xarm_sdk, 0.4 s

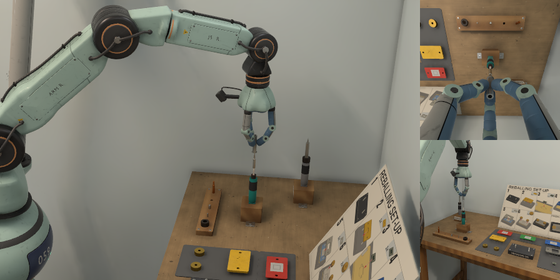R 548 224 1029, 0 -1 -100, 47 88 0, 6, tips 0 -10 146, 10 5 146, -10 6 146. Base. Camera 653 -1252 1696, -14 90 -41, 99 16 2
arm.set_servo_cartesian([548.3, 223.9, 1028.9, -179.8, 0.4, 152.1])
arm.set_gripper_position(36)
arm.move_thumb(0.0, -10.4, 146.2)
arm.move_index(9.6, 5.4, 146.2)
arm.move_middle(-10.2, 5.6, 146.3)
base.move(0.0, 0.0, 0.0)

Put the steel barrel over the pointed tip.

arm.set_servo_cartesian([548.0, 224.0, 1013.5, -179.8, 0.4, 152.0])
arm.set_gripper_position(0)
arm.move_thumb(0.0, -6.7, 144.4)
arm.move_index(3.7, 3.2, 143.2)
arm.move_middle(-4.8, 2.2, 143.3)
base.move(-0.1, 0.0, 0.0)
